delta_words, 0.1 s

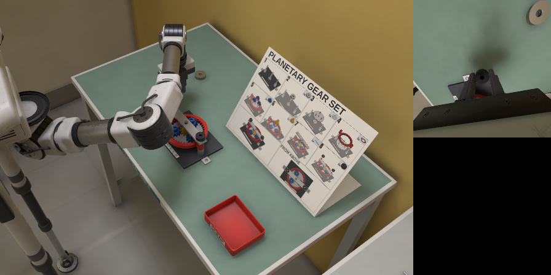R -93 998 1070, 0 100 0, 84 0 54, 29. Base. Camera 1932, 0 76 65, 100 0 0

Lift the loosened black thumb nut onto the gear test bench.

R right 3 down 20 away 21 cw 29 close 29
